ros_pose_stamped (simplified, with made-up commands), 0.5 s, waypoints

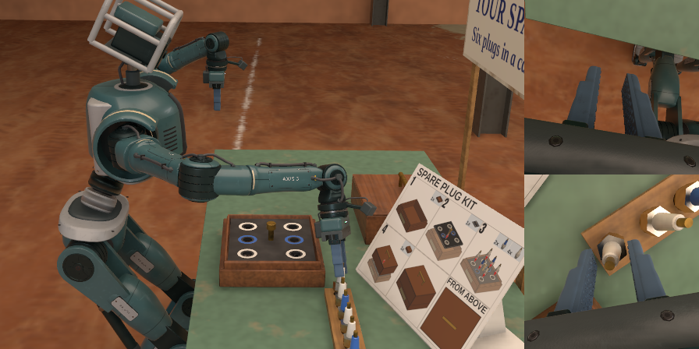R 550 -457 70, 13 -36 -92, -30 -90 32, 31. L 234 391 210, 0 0 -100, 1 -100 0, 22. Base. Camera 347 -1848 841, 2 93 -36, 100 -1 1
right_pose: {position: {x: 0.5496, y: -0.4572, z: 0.0696}, orientation: {x: 0.971, y: -0.136, z: 0.089, w: 0.175}}
right_gripper: {position: 0.0310}
left_pose: {position: {x: 0.2338, y: 0.3906, z: 0.2104}, orientation: {x: -1.000, y: -0.004, z: 0.002, w: 0.002}}
left_gripper: {position: 0.0220}
base: {forward: 0.0000, left: 0.0000, turn_left: 0.000}

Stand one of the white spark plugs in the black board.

right_pose: {position: {x: 0.5507, y: -0.4588, z: 0.0657}, orientation: {x: 0.971, y: -0.134, z: 0.089, w: 0.175}}
right_gripper: {position: 0.0000}
left_pose: {position: {x: 0.2335, y: 0.3909, z: 0.2102}, orientation: {x: -1.000, y: -0.004, z: 0.002, w: 0.002}}
base: {forward: -0.0001, left: 0.0000, turn_left: 0.000}
